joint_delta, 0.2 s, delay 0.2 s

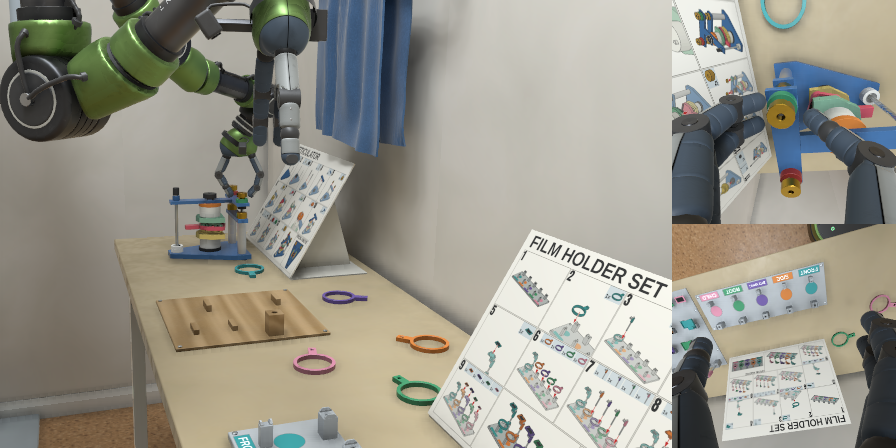R joints 38 -4 136 -35 -105 -138, 301 -469 401, 0 1 -100, 14 99 1, 126, tips 0 -75 146, 12 74 147, -12 74 147. L joints 32 33 43 -26 -104 -44, 499 531 169, 4 0 -100, -98 21 -4, 33, tips 0 26 146, 12 -24 146, -12 -25 146. Torso joints 840. Base. Camera 87 -1195 481, 35 91 -22, 93 -35 3

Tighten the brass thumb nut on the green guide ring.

Rt500500500i500500500m500500500 L552561391802446996500t500500500i500500500m500501500 B500500500
